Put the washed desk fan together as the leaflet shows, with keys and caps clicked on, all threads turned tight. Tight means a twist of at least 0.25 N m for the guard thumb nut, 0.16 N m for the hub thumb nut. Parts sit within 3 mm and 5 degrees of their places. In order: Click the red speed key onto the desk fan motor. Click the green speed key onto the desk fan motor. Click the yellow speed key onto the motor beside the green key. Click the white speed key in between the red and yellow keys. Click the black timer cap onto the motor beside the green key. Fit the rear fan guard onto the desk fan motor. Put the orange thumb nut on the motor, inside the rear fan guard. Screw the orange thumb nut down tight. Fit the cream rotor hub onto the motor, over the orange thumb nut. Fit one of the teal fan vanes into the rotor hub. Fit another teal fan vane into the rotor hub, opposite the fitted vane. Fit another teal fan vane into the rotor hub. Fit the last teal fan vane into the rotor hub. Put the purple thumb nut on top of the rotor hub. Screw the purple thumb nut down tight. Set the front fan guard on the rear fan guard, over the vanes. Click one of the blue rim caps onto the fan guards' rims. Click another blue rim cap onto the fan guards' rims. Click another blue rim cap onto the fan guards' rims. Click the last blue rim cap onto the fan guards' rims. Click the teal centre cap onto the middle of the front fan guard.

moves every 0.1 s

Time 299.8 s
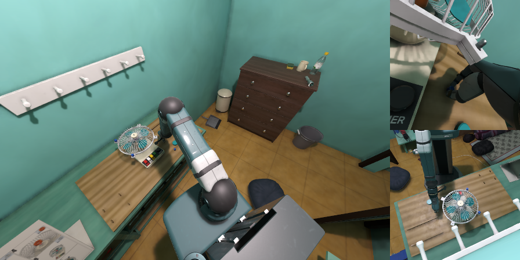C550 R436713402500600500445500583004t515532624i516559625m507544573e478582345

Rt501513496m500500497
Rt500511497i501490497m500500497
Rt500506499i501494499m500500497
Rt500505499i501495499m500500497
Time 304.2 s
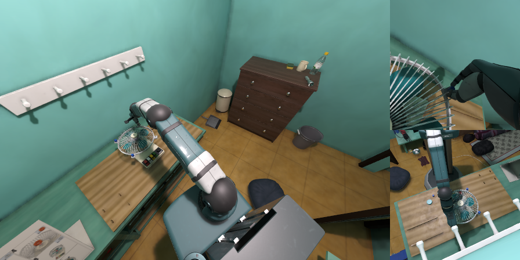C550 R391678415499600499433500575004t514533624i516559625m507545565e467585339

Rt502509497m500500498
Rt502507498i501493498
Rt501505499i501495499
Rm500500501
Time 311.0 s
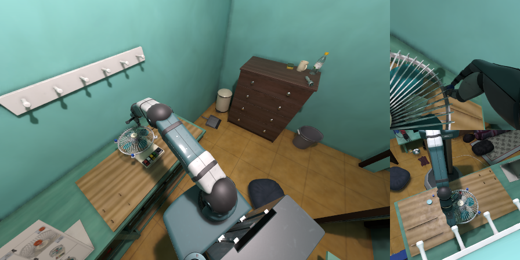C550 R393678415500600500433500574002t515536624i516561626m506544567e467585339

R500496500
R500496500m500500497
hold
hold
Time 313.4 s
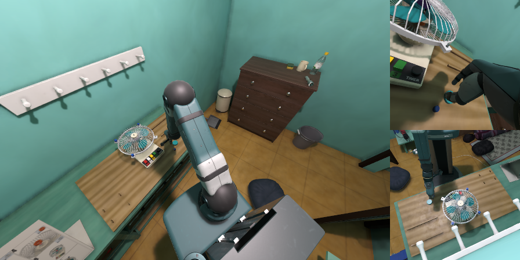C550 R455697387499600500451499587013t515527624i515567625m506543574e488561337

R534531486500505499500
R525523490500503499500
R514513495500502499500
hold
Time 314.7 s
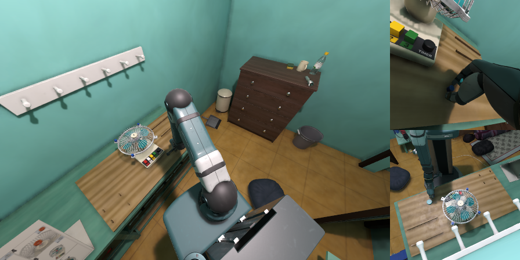C550 R461713382500600500452500588013t515527624i515567625m506543574e485573345

hold
Rt500504500i500496500
hold
Rt500504500i500496500
Rt500504500i500496500
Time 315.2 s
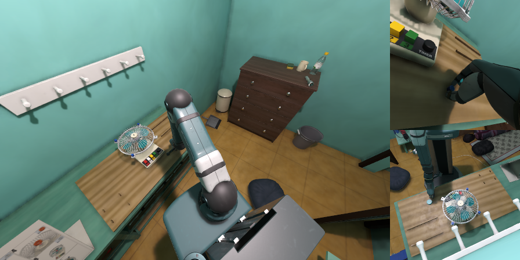C550 R461713382500600500452500588008t515531624i515563625m506543574e485573345

Ri500496500
Rt499503500i500496500
Rt499500500i500499500
Rt500505498i501495498m500500499
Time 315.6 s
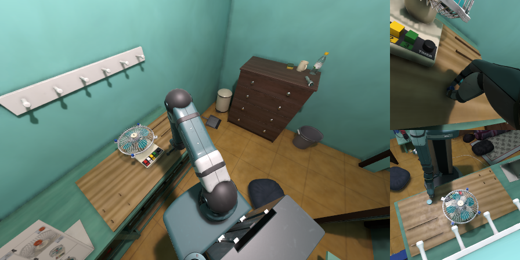C550 R461712382500600500452500588005t515532624i515561626m506543574e485573345

Rt502510497i502491497m500500497
Rt502513496i502488496
Rm500500497
Rm500500497
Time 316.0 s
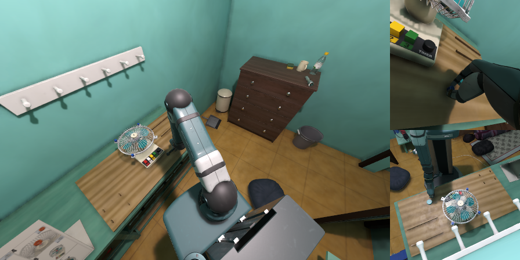C550 R461712382500600500452500588003t515534624i516559625m507543571e485573345

Rm500500497
Rm500500497
hold
R500498500m500500497
R499486500
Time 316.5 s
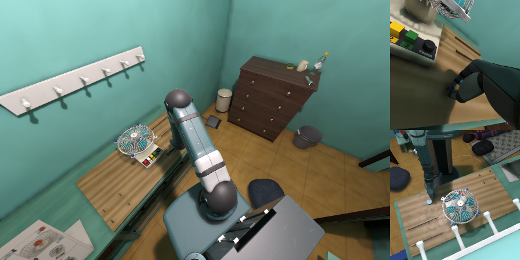C550 R461712382500600500452500588003t515534624i516559625m507544567e485573345

R497472500500499500500
R492458501500498500500m500500497
R486450502500497500500
R478448504500496500500
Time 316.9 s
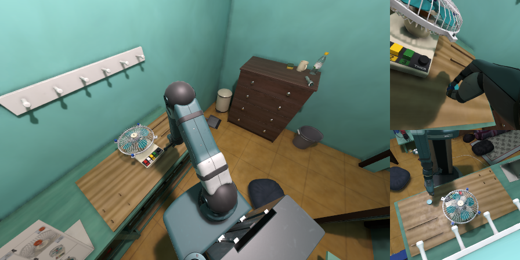C550 R458697383500600501450499587003t515534624i516559625m507544564e489560336

R471450505499495500500m500501499
R465454507499494500500
R460460508500494500500
R457469508500493500500
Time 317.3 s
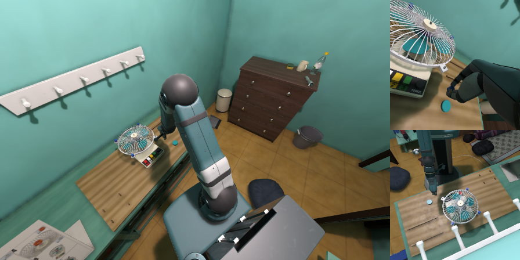C550 R444677385500600500443500582003t515534624i516559625m507545563e490550325

R459481507500494500500
R469496505500496500500
R480508503500498501500
R491509501500499501500
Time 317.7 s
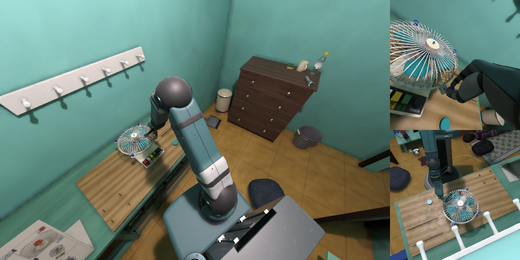C550 R431674388500600500438500579003t515534624i516559625m507545563e486552325

hold
hold
R500500499
R499501500
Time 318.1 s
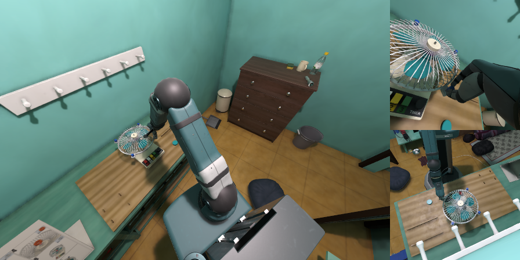C550 R430675388500600500438500578003t515534624i516559625m507545563e485553325

R499503500
R499505501500501501500
R500505501
R500505501500501501500
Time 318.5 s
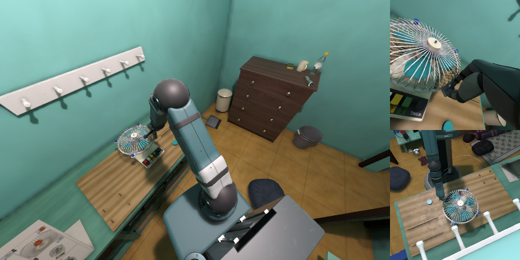C550 R430677388499600500439499579003t515534624i516559625m507545563e484554326

hold
hold
hold
R500501500
R500502500t501509497i501492497
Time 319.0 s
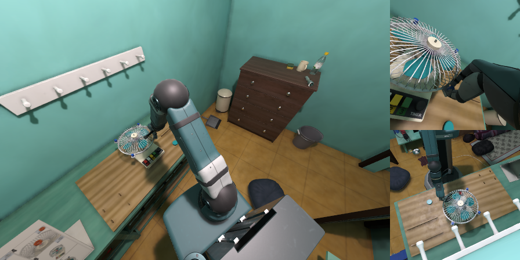C550 R430678388498600500439499579003t515534624i516559625m507545563e484554327

Rt500503499i500497499
Rt500499500i500501500
Rt500497500i500503500
hold
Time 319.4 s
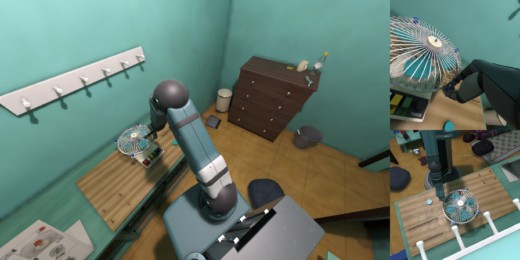C550 R430678388498600500439499579006t515532624i516561625m507545563e484554327

hold
R500499500t500499500i500501500m500500502
R500492500t500498500i500501500
R501486501499500499500t500503501i500497501m499499511
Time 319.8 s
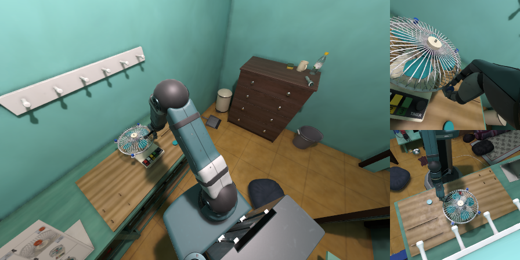C550 R430677388498600500439499579008t515531624i516563625m507545564e484554326

R501489501
Ri500496500
Rt500505500i501493500
Rt500506500i501494500
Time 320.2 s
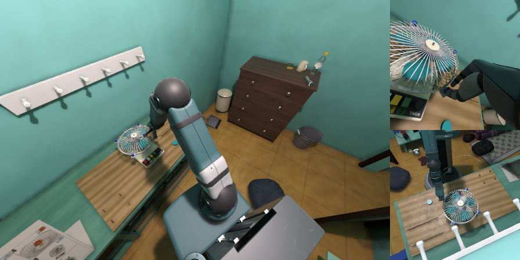C550 R430674388499600499439500579002t515534625i516559626m506544574e485552325

Ri501494500
Rt500505499i501494499
Rt500505499
R500501500i500495499m500500499
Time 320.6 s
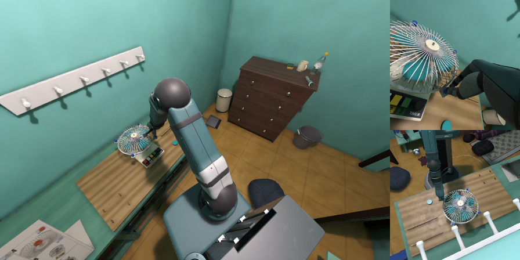C550 R430674388499600499439500579000t516539624i517553626m506544574e485552325

R500506500t501508497i501492497m500500497
R500512500t500504499i500495499
R500515500t500504499m501500497
R501518499t501507498i501494498m501500497
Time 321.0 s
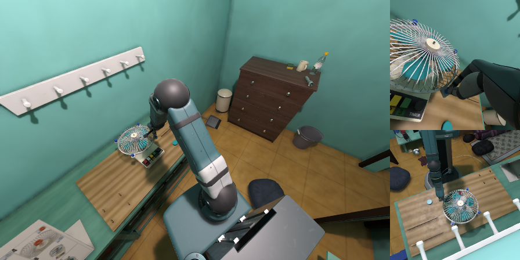C550 R429676389499600500439499579000t515540624i517551625m506544571e484554327

R500519499t501507498
Rm500500498
hold
hold
R500508499
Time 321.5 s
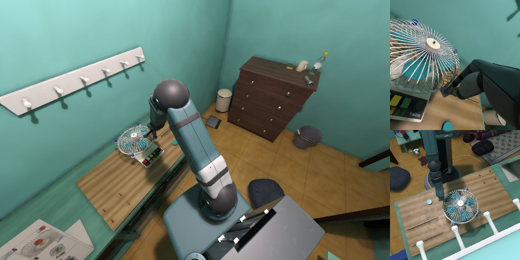C550 R429676389498600500439499579000t515540624i517551625m507544569e483554328

R500500499
R501496499500499499500t501502499i501498499m500500501
R501493498501498499500t500494500i499508500m500500504
Rt500488500i498514500m500500505
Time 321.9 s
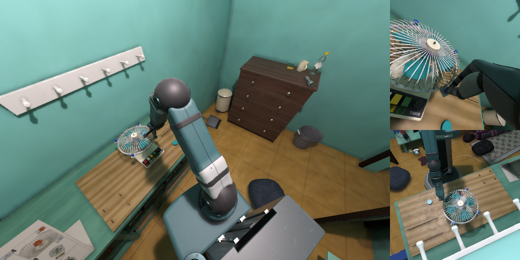C550 R430674388500600500438500578000t515540624i517552625m507544570e485552325

R500499499t500488500m500500505
R500504500i499509500m500500502
R500508500
R501511500
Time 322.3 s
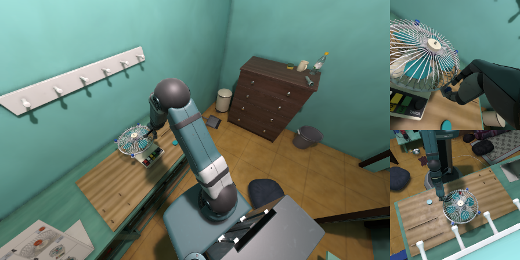C550 R430675388500600500438500578011t515528624i515565625m507544574e484553326

R501511500
R500506500
hold
hold
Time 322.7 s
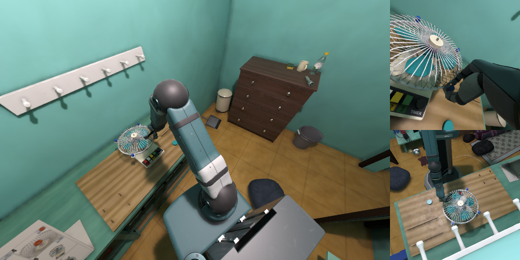C550 R430678388500600500438500578012t515528624i515565625m507544574e483555327

Rt500504500i500496500
hold
Rt500504500i500495500
Rt500503500i501495500
Rt500503501i500500499
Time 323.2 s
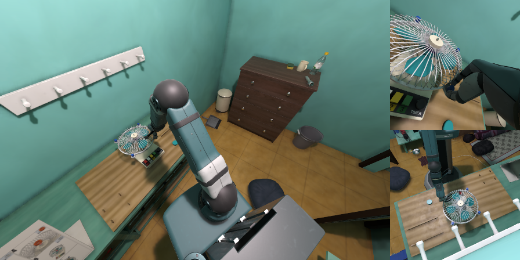C550 R430678388500600500438500578006t515532624i515562626m507544574e484555327

Ri500501500
Rt500504500
Rt500506499
Rt500504499i500497499
Rt500508498i501492498m500500499
Rt501512496i502487496m500500497
Rt501514495i502487496
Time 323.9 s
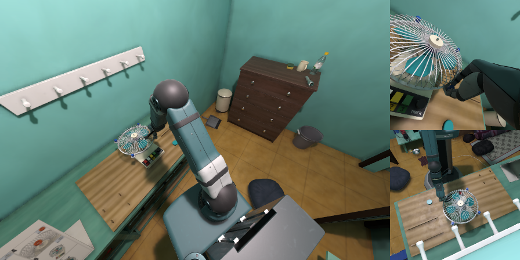C550 R430678388500600500438500578002t515536625i516562625m507544572e483555327

Rt501514495i502487496m500500497
R500500500m500500497
Rm500500497
Rm500500497
hold
Rm500500497
R500498500
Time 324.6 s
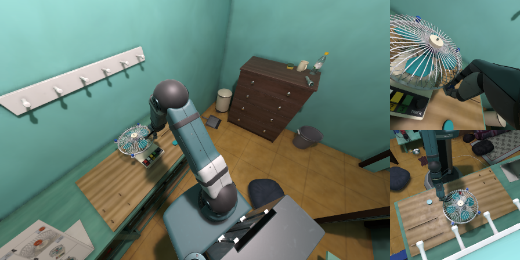C550 R430678388500600500438500578002t515536624i516561625m507544567e483555327

R500496500
Rm500500497
hold
hold
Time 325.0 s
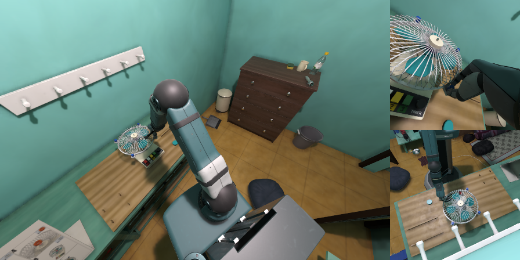C550 R430678387500600500438500578002t515536624i515562625m507544564e484554326

Rt501507498i501493498m500501500
Rt500501500i500501500m500500502
R500490500t500498500i500502500
R502484501t500500499i500501500
R510486502500502500500t500498500i500502500
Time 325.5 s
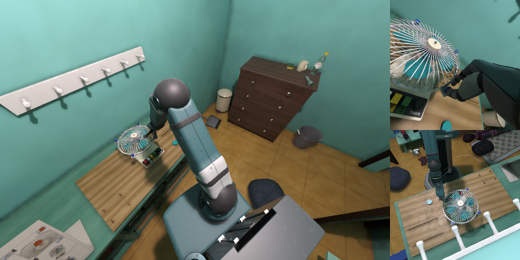C550 R430674388500600500438500578004t515535624i516563625m507544565e485552325

R519497504500504500500t500485500i500513500m500500502
R531514507501506501500t500479500i500517500
R541529509501508501500m499500507
R545540509501509500500
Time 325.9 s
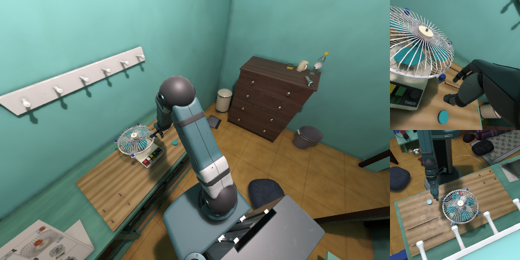C550 R442679390499600501444498583029t515517624i515578626m507544568e488553328

R546545510501509500500m499500506
R544547510502509501500m500500503
R540546509502508501500
R531539507501506500500
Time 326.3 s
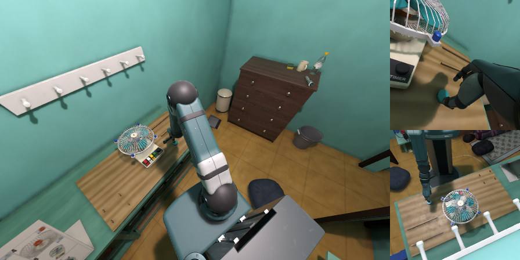C550 R459698394498600503455496589033t515514624i515580626m506544574e490564341

R521530505501504500500
R511516503
R505505501500501500500
hold
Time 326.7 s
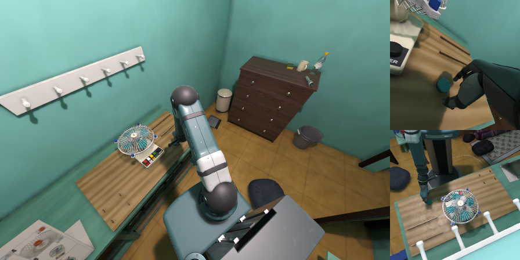C550 R464706396498600504459496591034t515514624i515580626m506544574e491570346

hold
hold
hold
R491507502500498500500
R483515505500497500500
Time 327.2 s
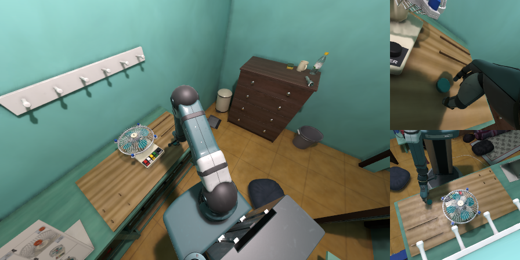C550 R463707396498600504458496591034t515514624i515580625m506544574e490571346

R486518505
R494516502
R499509500
R500504500
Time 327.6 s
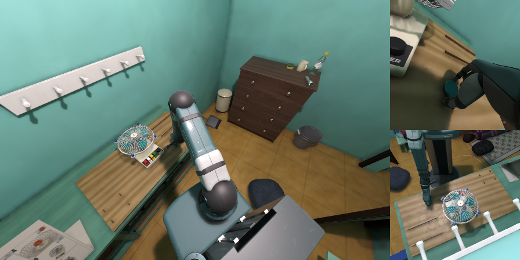C550 R460713397498600503456496590034t515514624i515580626m506544574e487577349

hold
Rt500505500i500495500
hold
Ri500495500
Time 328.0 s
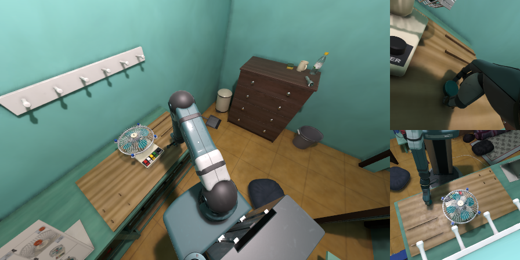C550 R460713397498600503457496590029t515516624i515576626m506544574e488577349

Rt500505500i500495500
Ri500495500
Ri500495500
Rt500502500i500497500
Rt500508499i500492498m500500499
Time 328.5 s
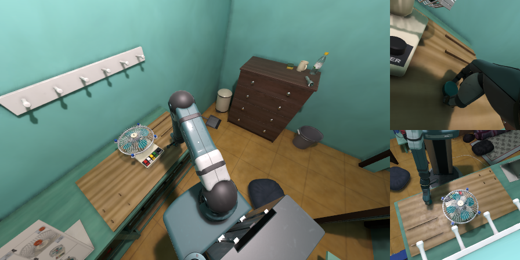C550 R460713397498600503457496590026t515517624i515573626m506544574e488577349

Rt501514498i501487497m500500497
Rt501517497i502485496
Rt501518497i502485497m500500497
Rm500500497
Rm500500497
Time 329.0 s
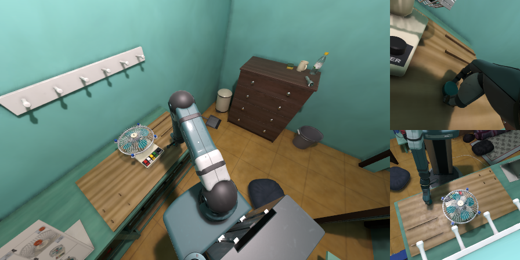C550 R460713397498600503457496590025t515518624i516571625m506544570e488577349

Rm500500497
hold
R500498500m500500497
R499484500501499500500
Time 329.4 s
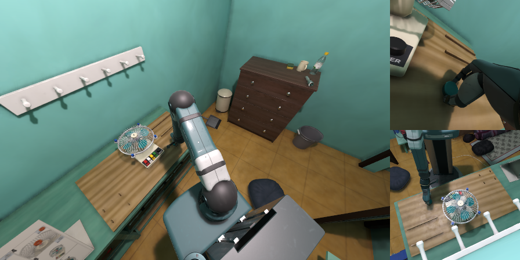C550 R460712397498600504456496590024t515518624i516571625m506544566e488577348

R497468499
R492452498500498500500m500501497
R487444497499497500500
R479442496499496500500
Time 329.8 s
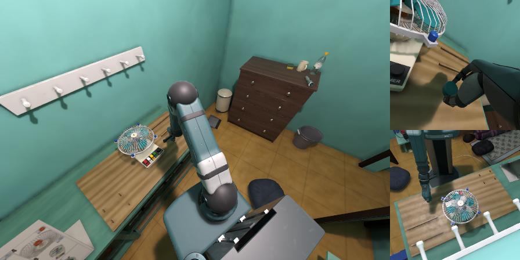C550 R456692396498600504453496588025t515518624i516571626m506545563e490563340

R471443494500494500500
R462448492500492500500
R455455490499491500500
R449463489499491500500
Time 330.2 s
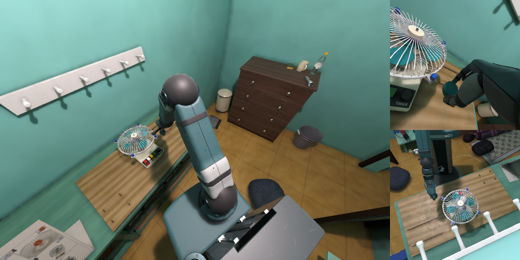C550 R440671393498600503444496583025t515518624i516571626m506545563e490551327

R444469488500490500500
R440477487500489500500
R437484486500489500500
R437492486500490500500
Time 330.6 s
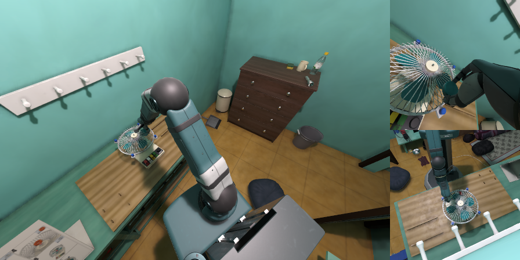C550 R418663388498600503433496574025t515518624i516571626m506545563e484550321

R439497486500491501500
R451504488500493501500
R465508491500495501500
R482507495
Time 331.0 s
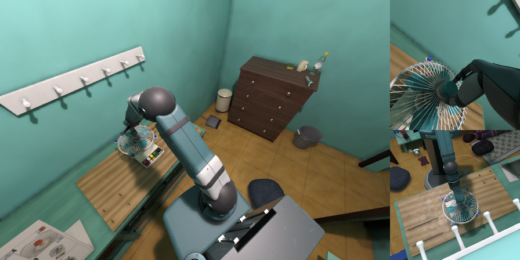C550 R397664383497600502425496566025t515518624i516571626m506545563e475556321

R494502498500499500500
R499500499
hold
hold
